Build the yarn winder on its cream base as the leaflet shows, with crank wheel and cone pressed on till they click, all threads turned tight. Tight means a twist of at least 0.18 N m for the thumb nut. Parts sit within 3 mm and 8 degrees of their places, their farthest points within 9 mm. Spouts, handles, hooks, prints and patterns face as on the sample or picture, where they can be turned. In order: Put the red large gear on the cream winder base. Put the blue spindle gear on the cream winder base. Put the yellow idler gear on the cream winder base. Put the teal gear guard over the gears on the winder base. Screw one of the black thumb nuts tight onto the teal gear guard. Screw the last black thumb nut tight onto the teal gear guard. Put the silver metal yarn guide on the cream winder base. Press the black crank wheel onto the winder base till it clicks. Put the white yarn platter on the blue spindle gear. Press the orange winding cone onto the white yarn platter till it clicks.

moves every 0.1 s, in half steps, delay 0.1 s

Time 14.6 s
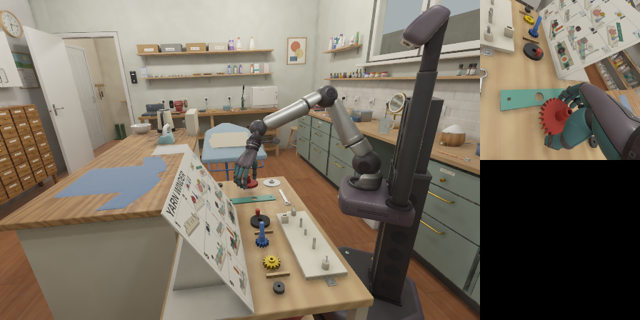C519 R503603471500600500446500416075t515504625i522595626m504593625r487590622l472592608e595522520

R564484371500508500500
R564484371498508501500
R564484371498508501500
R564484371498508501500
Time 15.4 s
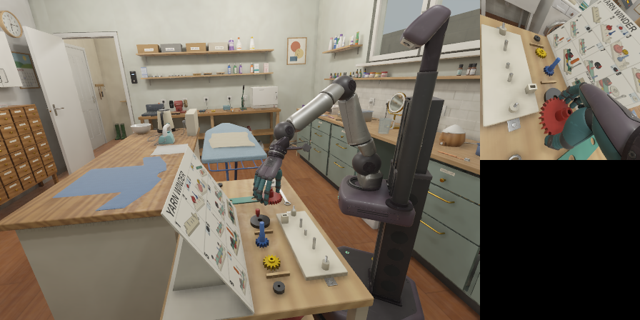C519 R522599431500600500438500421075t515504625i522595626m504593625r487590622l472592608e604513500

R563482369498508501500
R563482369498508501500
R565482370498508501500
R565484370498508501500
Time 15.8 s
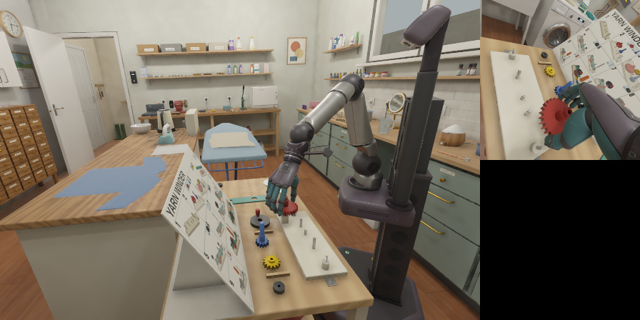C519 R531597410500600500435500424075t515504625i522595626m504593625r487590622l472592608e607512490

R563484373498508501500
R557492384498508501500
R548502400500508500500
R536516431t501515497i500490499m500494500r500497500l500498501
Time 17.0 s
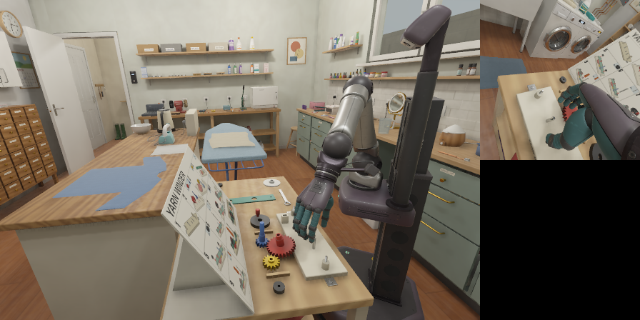C519 R545598381500600499430500429065t515507624i521587625m504588625r488588622l472590609e606514474

R501498502500498500500t500492500i500508500m500508500r500508500l500507497
R495498503499492498500t500486500i500514500m500514500r500514500l500510496
R488498503498482497500r500512500l500511495
R477500504497470495500r500507500l500506497
R466500506498458492500
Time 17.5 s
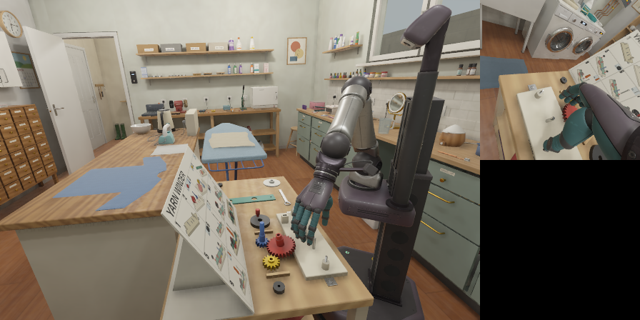C519 R545598381501600499432500426090t515494624i521600625m504599625r487600622l472599605e604514474

R457500509497446490500
R449496509494436490500
R445494509493430488500
R443494510491428489500
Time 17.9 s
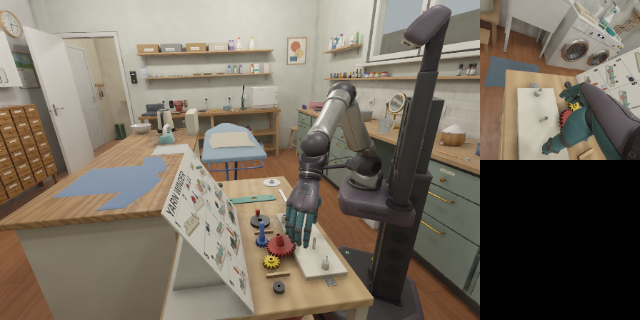C519 R539599382506600499453502412094t515493624i521601625m504601625r487602622l473598605e591520480

R441494509491428489500
R443496510493428488500
R443496510493428488500
R445498509493430488500
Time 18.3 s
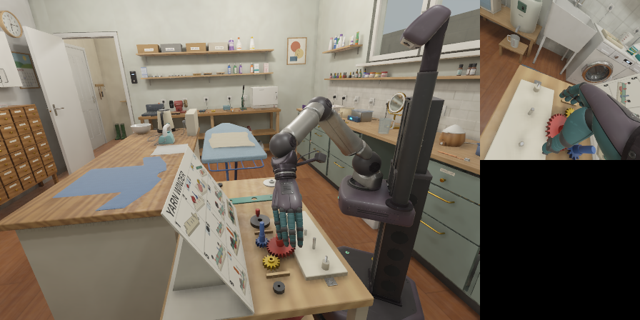C519 R530598383512599499490500401094t515493624i521601625m504601625r487602622l473598605e573534484

R451500508494438490500
R460502507495446491500
R472502507498460492500
R481500507500472496500
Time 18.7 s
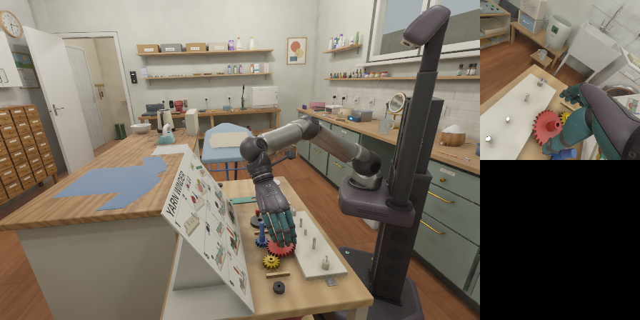C519 R522598384518598501524497403094t515493624i521601625m504601625r487602622l473598605e561550476

R490500503499484498500
R497498502
R501498502500496500500
hold
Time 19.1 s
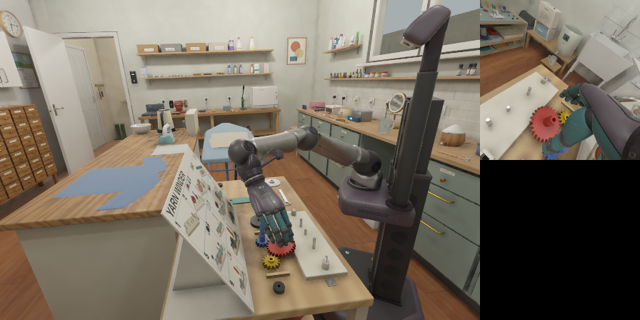C519 R519598385520598503536495407094t515493624i521601625m504601625r487602622l473598605e559557469

hold
hold
R505508501
R507520500
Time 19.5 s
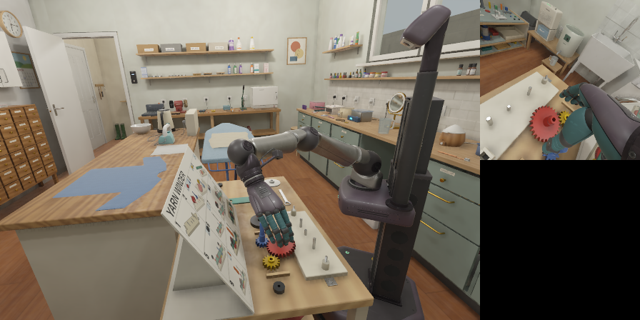C519 R519598385520598503537496407094t515493624i521601625m504601625r487602622l473598605e559557468

R510534501
R513544502
R514550504497502499500
R514552504
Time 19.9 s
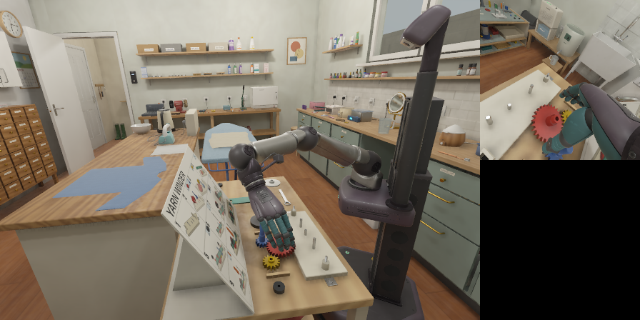C519 R520602385520598503537496407094t515493624i521601625m504601625r487602622l473598605e559558470

R512546505
R511536503500500500500
R508522502
hold
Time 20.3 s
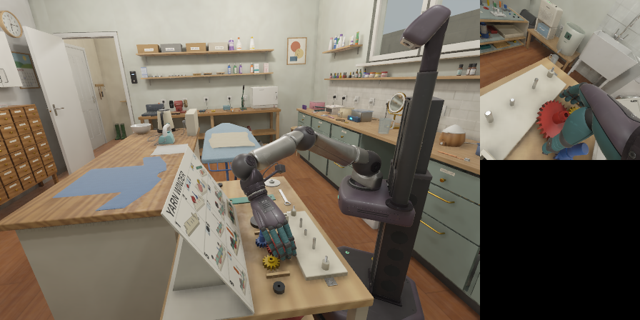C519 R522610385520598502536495407094t515493624i521601625m504601625r487602622l473598605e557558474

hold
R503500501
hold
hold
Rt500512500i500488500m500488500r500489500l500495502
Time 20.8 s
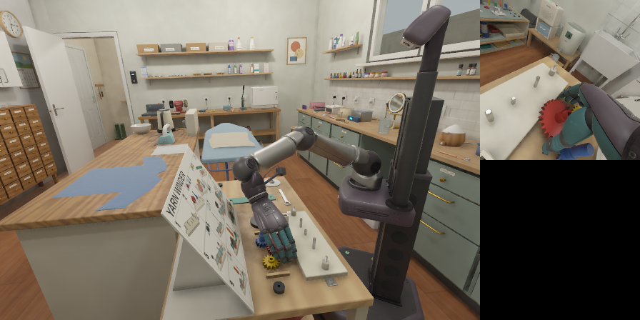C519 R522612385520598502536495407094t515493624i521601625m504601625r487602622l473598605e557558474

hold
Rt500511500i500489500m500488500r500489500l500495502
Rt500501501i500503500m500502500r500498500l499501500
Rt501511502i500499501m500501500
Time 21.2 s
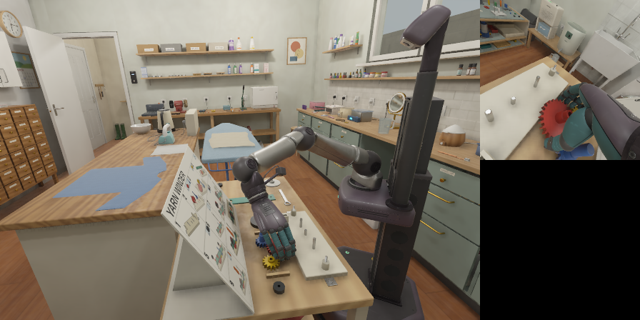C519 R522612385520598503536495407077t515500624i521591625m504592625r488590622l473590609e557558474

Rt501520501i500494501m500499500
Ri500491501m501496500
Rt500517500i500489501m501492500r500499500l500499500
Ri500488501m500490500r500498500l500498501
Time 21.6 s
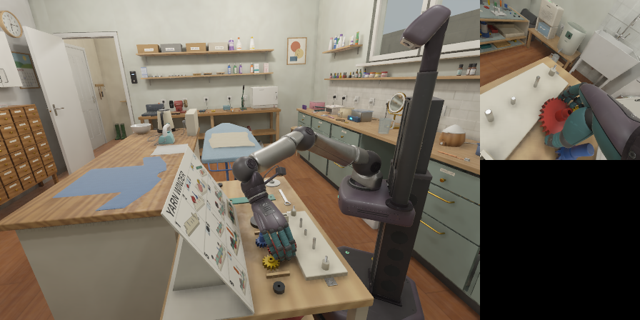C519 R522612385520598503536495407075t515505626i521594626m504595625r487591622l472593608e557558474

hold
Rt500517500
Rm500492499
hold
R503492501
R503478501
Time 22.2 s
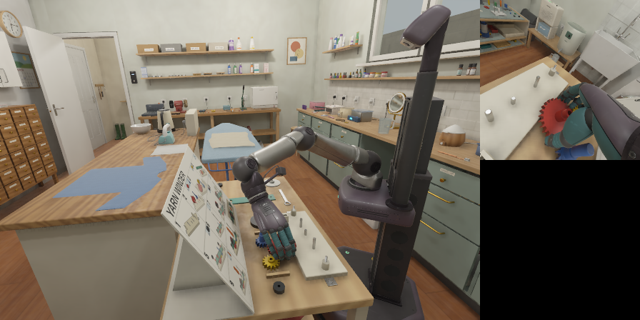C519 R522612385520598502536495407074t515504625i521592626m504594625r488589622l472591609e557558474

R507456500501506502500
R513432499500514504500
R524426498501528506500
R539436496503544510500
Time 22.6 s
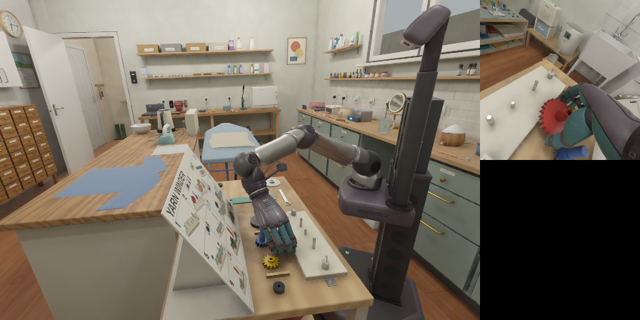C519 R523607385520598502534495406074t515504625i521592626m504594625r488589622l472591609e558556474

R550456494504558511500
R559476494505568513500
R560490495504572514500
R560498495505572516500
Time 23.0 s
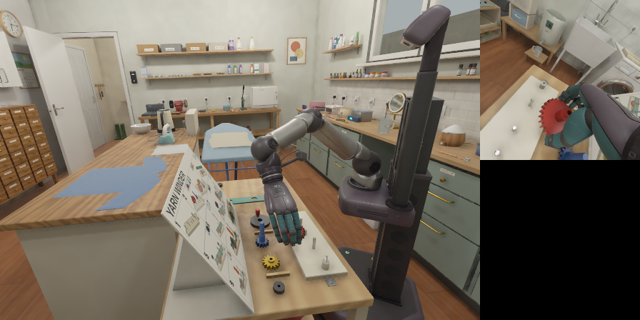C519 R528599384516599500513498401074t515504625i521592626m504594625r487589622l472591609e567540482

R560500495505572516500
R559500494505572516500
R556498493504568514500
R550496494503562512500
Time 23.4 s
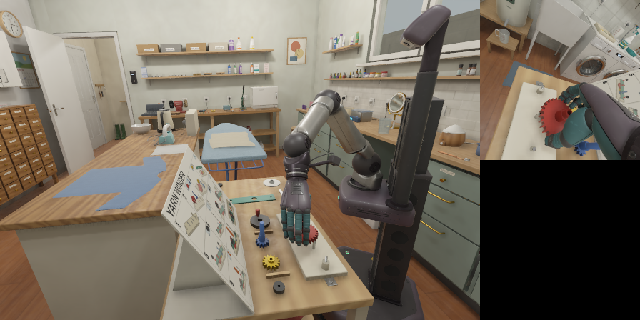C519 R537599382507600499470501405074t515504625i521592626m504594625r487589622l472591609e584523483

R541494495502550511500
R530494496501538509500
R522494499501526506500
hold
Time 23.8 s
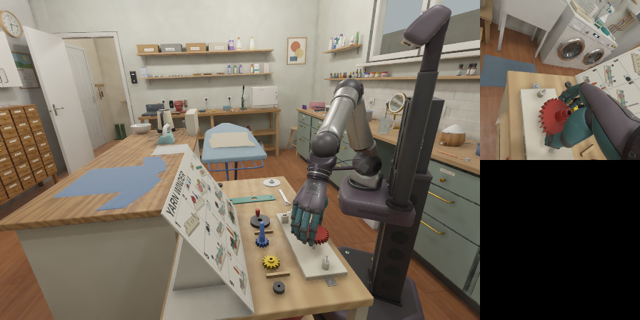C519 R544599381500600500443500418074t515504625i521592626m504594625r487589622l472591609e601515476

hold
R503498501
Rt502517499m500492500
hold
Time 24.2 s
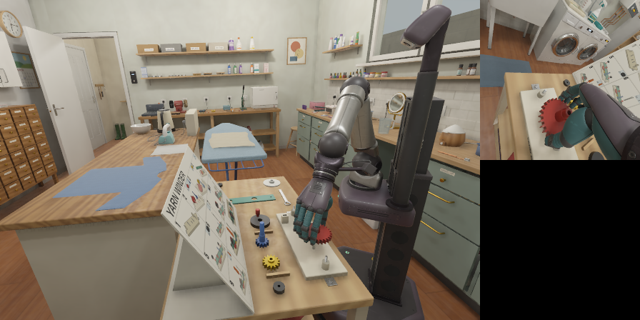C519 R545599381499600500438499421074t515504625i521592626m504594625r487589622l472591609e604514475

hold
R501500502499500498500
R498504501
R497510502498500497500
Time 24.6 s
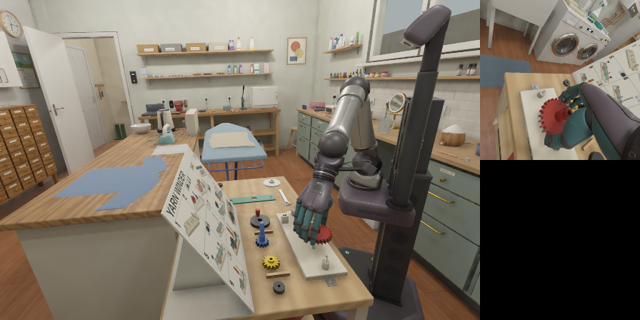C519 R545599381499600500438499421074t516504625i521592626m504594625r487589622l472591609e604514475

R497512502496500498500
R498514501
R501514502t500517500i500490500
R503514501
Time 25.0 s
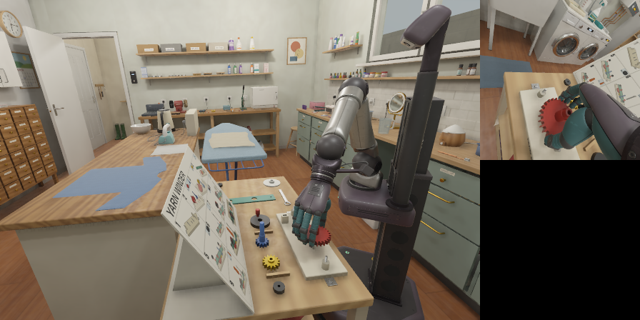C519 R545600381501600499438499421074t516504625i521592626m504594625r487589622l472591609e603515475

R501514502
R503514501
R501514502
R503514501
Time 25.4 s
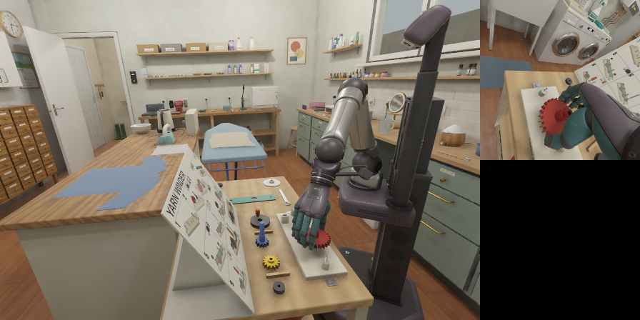C519 R544603381501600498438499421074t516504625i521591626m504594625r487589622l472591609e602515474

R501514502
R501514502
R501514502
R501514502
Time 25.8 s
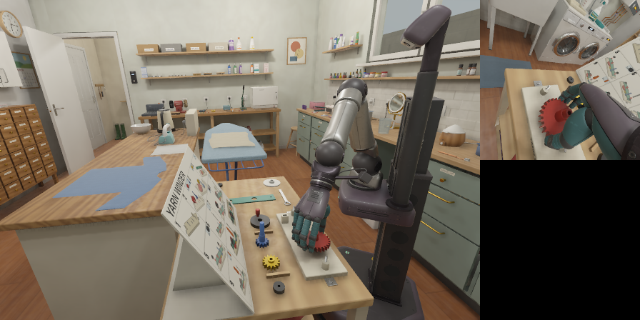C519 R545605381501600498438499421074t515504625i521591626m504594625r487589622l472591609e601516474

R503514501
R503514501
R503514501
R501514502
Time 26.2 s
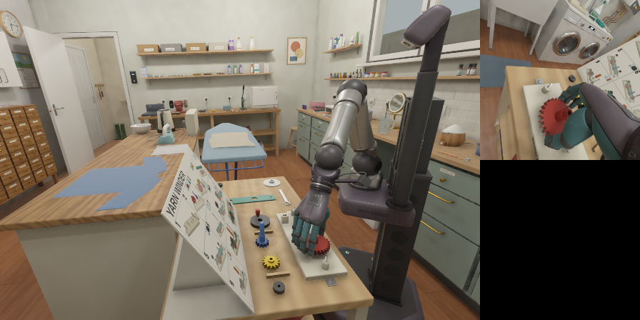C519 R545608381501600498438499421074t515504625i521591626m504594625r487589622l472591609e601516473

R501514502
R501514502
R501510502
Rt499518500m499493500
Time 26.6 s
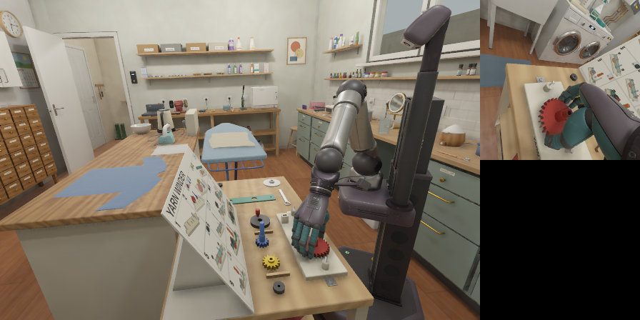C519 R545610381501600498438499421074t515504625i521591626m504594625r487589622l472591609e600517472

hold
R501498502
R501498502
hold
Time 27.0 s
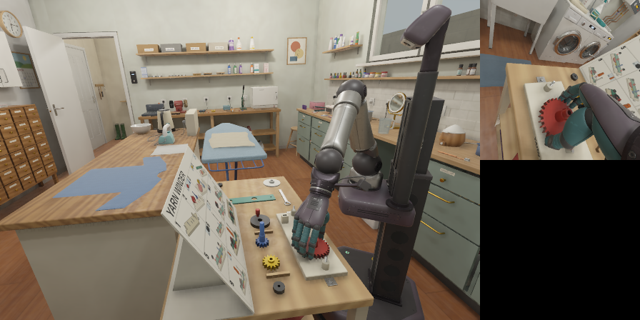C519 R545610381501600498438499421074t515504625i521591626m504594625r487589622l472591609e600517472

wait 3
R501498502500500500500t501513500i501494500m500494500
R501496502t500504500i500498500m500498500
R501494502t500499500i500501500m500501500r500501500l500501500
R501492502t500497500i500503500m500503500r500504500l500503499
R501482502t500495500i500505500m500505500r500506500l500505498
R497472502t500491500i500507500m500507500r500511500l500508496
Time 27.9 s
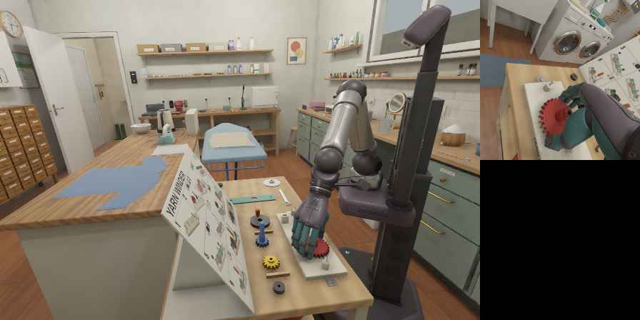C519 R544610381501600499438499421078t514501625i521593625m504595625r487591622l472591608e600517472

R483452507500502500500i500507500m500505500l500508496
R463438512500504500500m500502500
R431436521500506500500
R403446528500508500500
